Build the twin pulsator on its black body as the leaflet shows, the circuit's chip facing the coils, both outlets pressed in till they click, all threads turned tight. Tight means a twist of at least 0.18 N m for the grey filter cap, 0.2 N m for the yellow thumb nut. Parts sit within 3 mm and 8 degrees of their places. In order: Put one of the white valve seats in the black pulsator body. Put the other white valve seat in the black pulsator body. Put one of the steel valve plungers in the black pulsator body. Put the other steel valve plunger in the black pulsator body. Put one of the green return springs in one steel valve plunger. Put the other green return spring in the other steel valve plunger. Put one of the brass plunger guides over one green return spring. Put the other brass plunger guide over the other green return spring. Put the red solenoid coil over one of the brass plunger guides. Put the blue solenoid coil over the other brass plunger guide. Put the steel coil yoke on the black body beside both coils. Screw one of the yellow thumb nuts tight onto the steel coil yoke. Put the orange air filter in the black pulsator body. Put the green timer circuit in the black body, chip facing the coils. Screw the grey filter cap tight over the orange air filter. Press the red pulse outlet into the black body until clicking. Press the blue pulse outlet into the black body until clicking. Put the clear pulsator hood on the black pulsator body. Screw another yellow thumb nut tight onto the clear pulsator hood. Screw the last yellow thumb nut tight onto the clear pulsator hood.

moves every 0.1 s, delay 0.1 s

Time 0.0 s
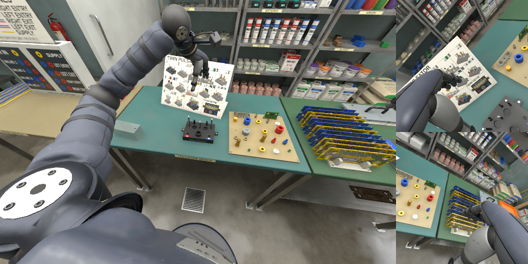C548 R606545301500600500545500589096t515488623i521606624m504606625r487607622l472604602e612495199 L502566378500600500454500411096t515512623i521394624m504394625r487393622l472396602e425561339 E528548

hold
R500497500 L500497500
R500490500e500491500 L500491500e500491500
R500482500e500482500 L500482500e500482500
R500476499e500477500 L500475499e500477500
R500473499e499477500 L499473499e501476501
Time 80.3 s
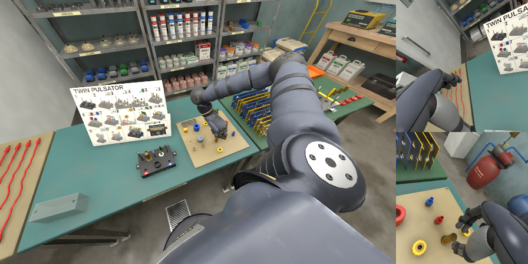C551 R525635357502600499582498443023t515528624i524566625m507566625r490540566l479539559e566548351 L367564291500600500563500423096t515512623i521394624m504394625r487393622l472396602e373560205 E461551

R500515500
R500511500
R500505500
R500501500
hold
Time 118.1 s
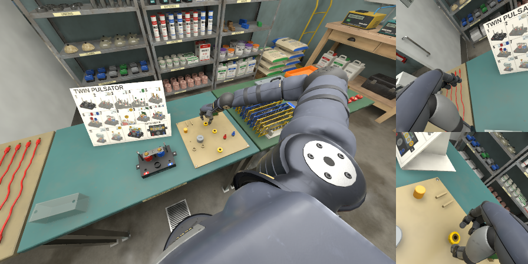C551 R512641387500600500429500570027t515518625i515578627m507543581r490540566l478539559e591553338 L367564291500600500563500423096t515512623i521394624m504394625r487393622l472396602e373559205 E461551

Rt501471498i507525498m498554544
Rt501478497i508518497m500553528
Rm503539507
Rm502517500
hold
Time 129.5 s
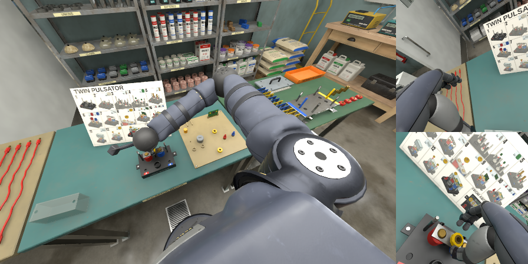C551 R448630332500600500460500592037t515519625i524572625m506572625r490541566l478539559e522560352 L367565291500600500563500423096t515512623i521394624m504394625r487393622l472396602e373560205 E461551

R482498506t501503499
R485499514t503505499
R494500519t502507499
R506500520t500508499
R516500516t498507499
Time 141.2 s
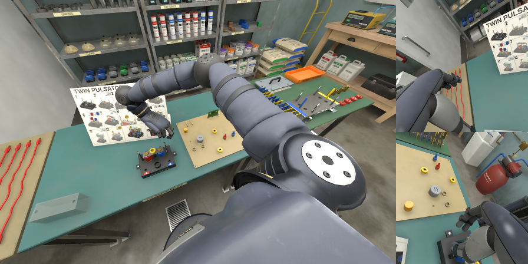C551 R464624350500600500597500475029t516525625i524569625m507569625r490539564l479539558e511548348 L367564291500600500564500423096t515512623i521394624m504394625r487393622l472396602e373560205 E461551

R526519532500471500500l500500501e516500506
R525518531501470500500r500501501l500500501e518499506 Le500500499
R524517531501470500500r500501501
R523518530500471500500
R521520526500474499500e523508506
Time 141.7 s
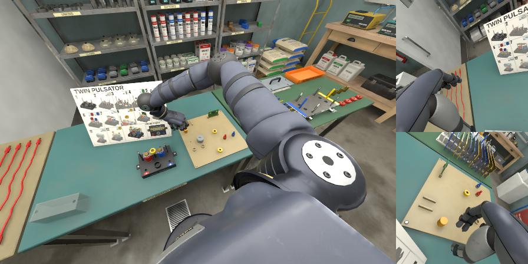C551 R477634367500600500596500528029t515525625i524569625m507569625r490540566l478539559e522549352 L367565291500600500563500423096t515512623i521394624m504394625r487393622l472396602e373560205 E461551

R516518520501478500500e520508504
R509512511501487500500e512503502
Re503501501
hold
R500500499500500500500
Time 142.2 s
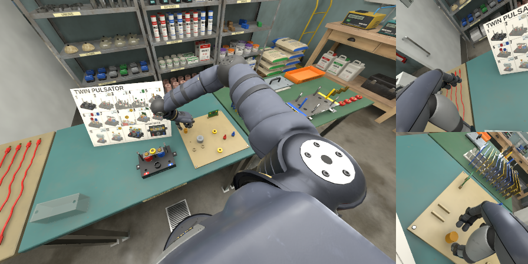C551 R482640373500600500588500548029t515525625i524569625m507569625r490540566l478539559e527552353 L367566291500600500563500423096t515512623i521394624m504394625r487393622l472396602e373560205 E461551

hold
R500501500t500501500i500499500m500499500
R500505501
R501510501
R501513500
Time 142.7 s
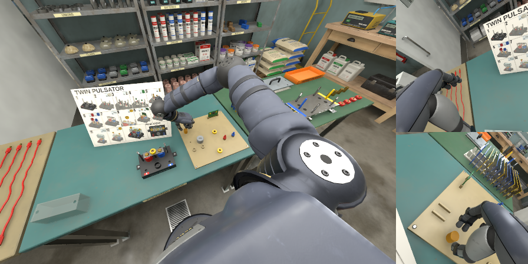C551 R482642373500600500588500548028t515525625i524568625m506568625r490540566l478539559e527553353 L367566291500600500563500423096t515512623i521394624m504394625r487393622l472396602e373561205 E461551

R501513500
R501508500
hold
hold
Rt500505500i500496500m500496500
R500500500t500506500m500495500
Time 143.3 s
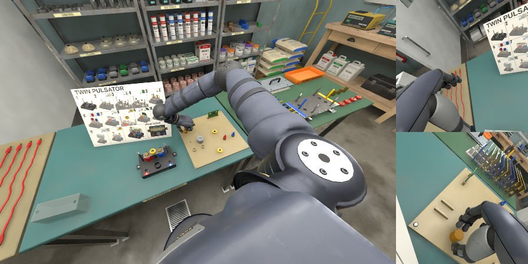C551 R482646373500600500588500548026t515526625i524567625m506568625r490540566l478539559e526555353 L367566291500600500563500423096t515512623i521394624m504394625r487393622l472396602e373561205 E461551

Ri500495500m500495500
Rt500505500i500495500m500495500
Rt500503500i500495500m500495500
Rt500500499i500501500m500494500
Rt500506498i499498499m500498499
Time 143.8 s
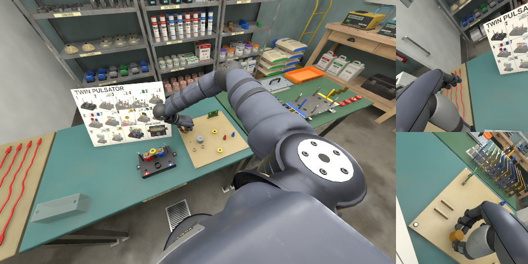C551 R482646373500600500588500548017t515530625i524562626m507561626r490540566l478539559e526555353 L367566291500600500563500423096t515512623i521394624m504394625r487393622l472396602e373561205 E461551

Rt501511497i499497499m500498498r500500497l501501498
R500498499t501509498m500499498
R500488497r500500497l501500497
R499479492t500506499m499497499r500500497l500500498
R496478476r500500497l500500498
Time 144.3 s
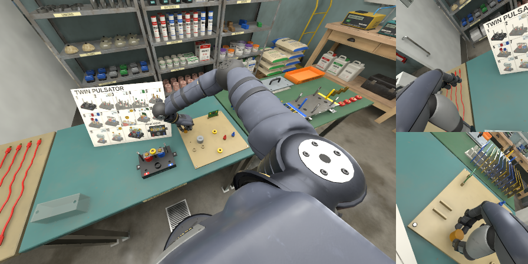C551 R482641371500600500588500548016t515532624i524563626m507562625r490540562l479539556e527552353 L367566291500600500563500423096t515512623i521394624m504394625r487393622l472396602e373561205 E461551

R494482461
R492484453t500507498r500501498l500501498
R491485452t501508498i499496499r500501498
R488486453i499495498m500496498r500501498l500501498
R483486454t501509497r500501498l500501498
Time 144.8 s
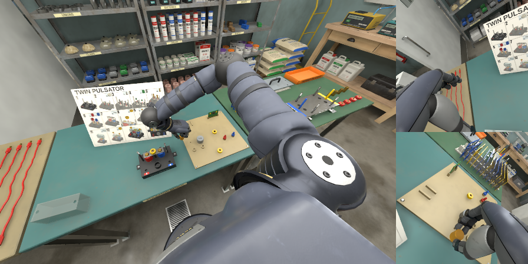C551 R478633348500600501588500548015t515532625i524563626m506562625r490541559l479540553e523549352 L367566291500600500563500423096t515512623i521394624m504394625r487393622l472396602e373561205 E461551

R478485456r500501498e469492491
R473485459l500501498e463483487
R469485463r499501498e461485484
R466488465t500507498m500497499e460490481
R465498468t500506499i500496499m500498499r499501500l500500501e459498478
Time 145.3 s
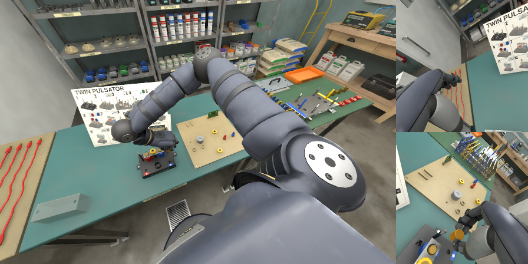C551 R463625327500600501588499548015t515532624i524563625m506561625r490542556l478542551e503543345 L367566291500600500563500423096t515512623i521394624m504394625r487393622l472396602e373561205 E461551

R468509471r500500501
R478522480
R489528490t500508498i499496499m500497499
R497520498
Rt501508498
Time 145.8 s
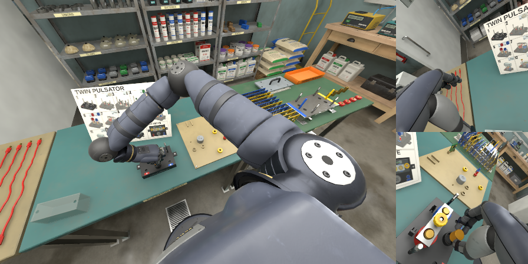C551 R453634318501600500588499548015t514532625i524562625m506562625r490542557l478542552e491550337 L367566291500600500563500423096t515512623i521394624m504394625r487393622l472396602e373560205 E461551

R501500501
hold
R500500500500500501500r500500499
R501502499501500502500
R502504499503500503500
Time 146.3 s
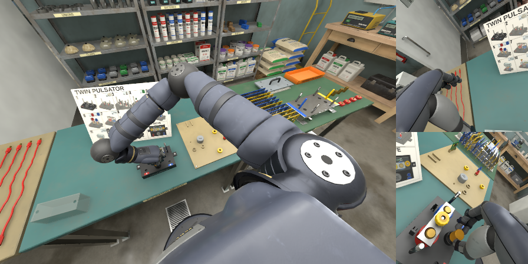C551 R453634318499600500588500548015t515532625i524563625m506562625r490542557l478542552e491550337 L367566291500600500563500423096t515512623i521394624m504394625r487393622l472396602e373560205 E461551

R501506499
R500507500501500501500
R500507500
R500506500
hold
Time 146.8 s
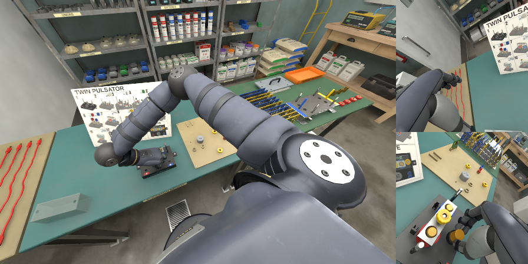C551 R453638318497600503588501548015t515532624i524563625m506562625r490542557l478542552e491552337 L367566291500600500563500423096t515512623i521394624m504394625r487393622l472396602e373560205 E461551

Rt501509498i499495499m500496499l501500499
Rr500501499
hold
Rt501506498i499496499m500497499
Rt500502500i500499500m500499500r500499500
Rt500499500i500501500m500501500
Rt500498500i500502500m500502500
Rt500497500i500504500m500504500
Rt500496500i500504500m500505500
Rt500495500i500504500r500498503l500498502
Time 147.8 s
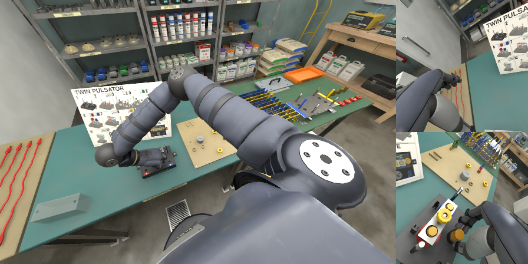C551 R453638318497600503588501548021t514529625i524566626m506565625r490542556l478542551e491552337 L367566291500600500563500423096t515512623i521394624m504394625r487393622l472396602e373560205 E461551

Ri500502500m500503500r500499506l500498505
Rt501498500r500499505l500499504
Rt501500500l500500502
R500498500r500500502l500500502
R501489500r500500502
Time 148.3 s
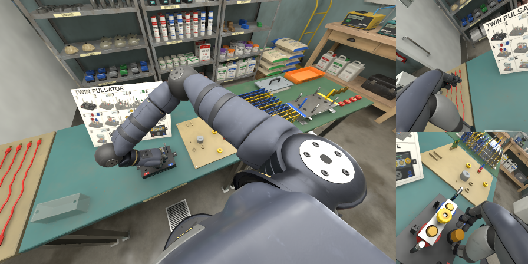C551 R453638318497600503588501548028t515525625i524568626m506568625r490540562l478540555e491552337 L367566291500600500563500423096t515512623i521394624m504394625r487393622l472396602e373560205 E461551

R499481499r500500502
R491485495r500500502l501500502
R485494492r500500502
R488504493r500500502
R495509497l500500501
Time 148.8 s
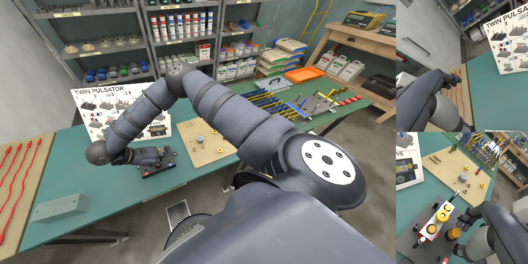C551 R449633315497600503588501548028t515525625i524568626m506568625r490540565l479540558e488550335 L367566291500600500563500423096t515512623i521394624m504394625r487393622l472396602e373560205 E461551

R500510500
R501509501l500499501
R501510500
R500511500
R500512500m501502501
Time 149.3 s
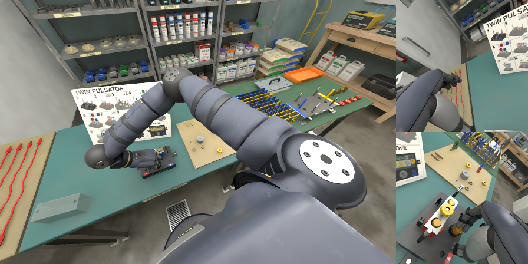C551 R449637315497600503588501548027t515525625i524567625m506567625r490540566l478539560e487553334 L367566291500600500563500423096t515512623i521394624m504394625r487393622l472396602e372561205 E461551

R500510500
R500510500
hold
Ri500502501m500503502
Ri500503501
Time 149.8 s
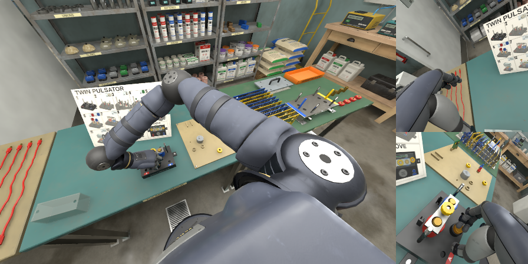C551 R449638316498600504588500548026t515525625i524567625m506566624r490540566l478539560e487553334 L367566291500600500563500423096t515512623i521394624m504394625r487393622l472396602e372561205 E461551

Rm500504502
R499508500t500496499i500507501m500508502
R500501500t500488500i500518501m500519502
R501492501t500480500i500529500m500530501
R506484506t500475500i499536497m499539498
R514480511t500474498i500525497m499529497
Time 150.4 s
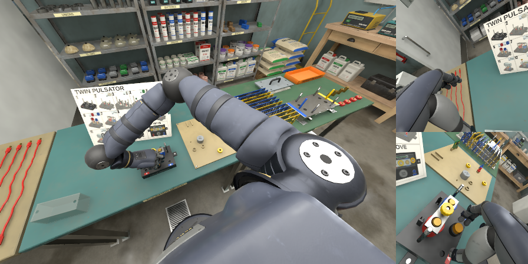C551 R450634316497600503588501548074t515507625i523596625m506596626r490540566l478539560e489550335 L367566291500600500563500423096t515512623i521394624m504394625r487393622l472396602e373560205 E461551

R527487521500501500500t500481498i500511499m500512499
R538496530m501500501
R543500535499501500500i500498501
R544500536499501500500m500498501
R543500536499502499500e545489518
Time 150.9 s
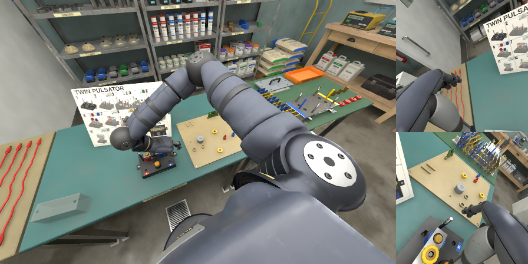C551 R468631331497600502589502546096t515488623i523606624m507607625r490540566l478539560e509545347 L367566291500600500563500423096t515512623i521394624m504394625r487393622l472396602e373560205 E461551

R542500536
R541500537500501499500
R540501539500501499500
R538501541
R537500542500501499500
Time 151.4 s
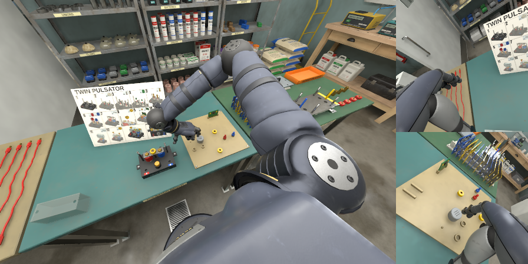C551 R490631352498600501590501544096t515488623i523606624m506607625r490540566l478539560e533541353 L367565291500600500563500423096t515512623i521394624m504394625r487393622l472396602e373560205 E461551

R535500542
R533500544500502499500e539505500
R531500546e535509499
R530500547e532513498
R528500548500501500500
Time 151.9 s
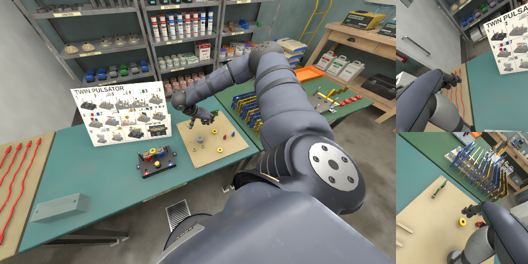C551 R507631376499600501590501543096t515488623i523606624m506607625r490540566l478539560e553544353 L367565291500600500563500423096t515512623i521394624m504394625r487393622l472396602e373560205 E461551

R528501548500502499500
R527500548e513508498
R526500547e512511498
R523504541500501500500
R518507532
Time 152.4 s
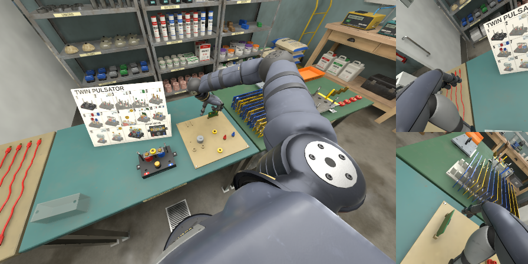C551 R521632401500600499591501541096t515488623i523606624m506607625r490540566l478539560e559549352 L367565291500600500563500423096t515512623i521394624m504394625r487393622l472396602e373560205 E461551

R510505518501501500500
hold
hold
hold
hold
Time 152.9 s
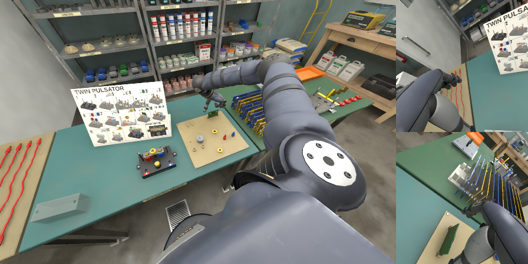C551 R524633406500600500592500540096t515488623i523606624m506607625r490540566l478539560e559550353 L367565291500600500563500423096t515512623i521394624m504394625r487393622l472396602e373560205 E461551

hold
Rm500498500
Ri498500500m499483499
Ri495500500m498453485
Ri493499500m499445465
Ri494499500m501459454
Rm502482464
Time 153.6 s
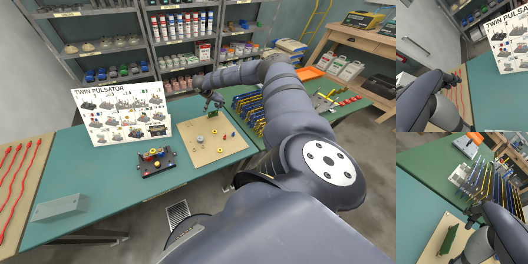C551 R524633406500600500592500540077t515488623i518606624m505553601r490540566l478539560e559550353 L367565291500600500563500423096t515512623i521394624m504394625r487393622l472396602e373560205 E461551

Rm501495482
hold
hold
R500501500t500510501i500496501
R500502500
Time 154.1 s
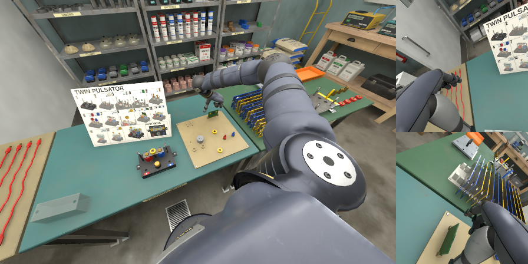C551 R524633406500600500592500540069t515490623i515604624m506544575r490540566l478539560e559550353 L367565291500600500563500423096t515512623i521394624m504394625r487393622l472396602e373560205 E461551

R500502500t500508501i500495501
R500501500i500495501
R500501500t500507501i500491501m500500498r500500499l500501499
R500501500t500502500i500498500m500500499r500500501l501500500
R501501500t500506501i500496501m500500499r500500499l501500499
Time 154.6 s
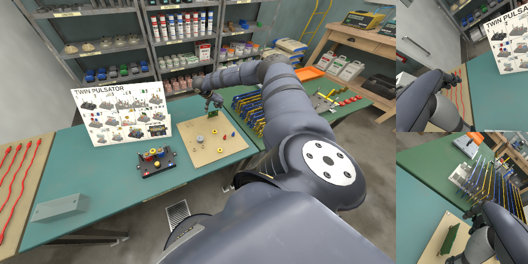C551 R524634406500600500592500540053t515501625i515594626m506544573r490540565l479539559e558550353 L367565291500600500563500423096t515512623i521394624m504394625r487393622l472396602e373560205 E461551

R501503500t500497500i500502500m500500501r500500501l500500501
R501511500
R500517500
R500513500
R500505500
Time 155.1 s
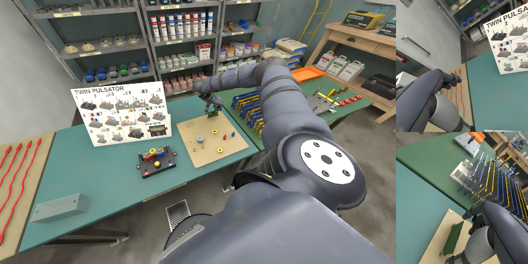C551 R524640406500600500592500540056t515499625i515596626m506544574r490540566l478539560e557553353 L367565291500600500563500423096t515512623i521394624m504394625r487393622l472396602e373560205 E461551

hold
hold
R500499500
R500499501
hold
